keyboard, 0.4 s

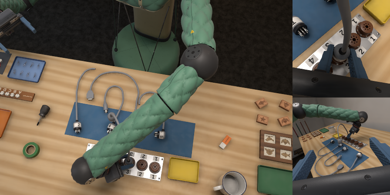R -463 779 547, 73 7 -68, -68 0 -74, 110. L -73 1009 147, 61 76 25, 39 -1 -92, 30. Camera 1863, 0 93 38, 100 0 0

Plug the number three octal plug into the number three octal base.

L> f9 j1 x30
